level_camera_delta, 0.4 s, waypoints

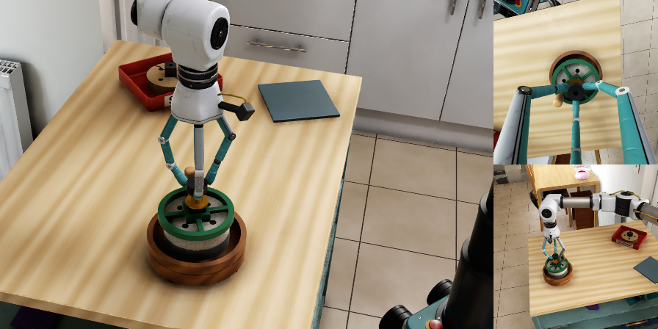R -50 773 960, 0 100 0, -81 0 -59, 32, tips 0 -23 198, 20 11 199, -19 11 199. Base. Camera 932, 3 60 80, 100 -4 0

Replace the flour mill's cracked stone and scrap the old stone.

R500500499499618501483t500513497i483491494m515490495 B500500500
